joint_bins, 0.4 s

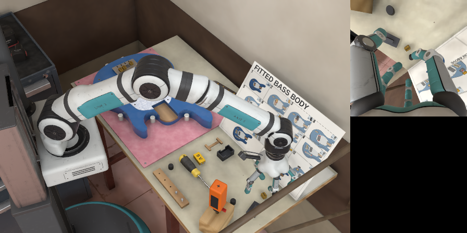R joints 26 51 71 0 58 -33, 656 -291 85, 0 0 -100, 99 11 0, 124, tips 0 -81 146, 23 -8 147, 35 48 148, -40 56 147, -23 -8 147. Torso joints 665. Base. Camera 107 -1004 1354, 21 64 -74, 94 -33 -2

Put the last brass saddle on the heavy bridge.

128 130 128 128 126 128 196 128 126 128 128 128 128 126 126 127 128 128 128 128 128 128 128 128 128 128
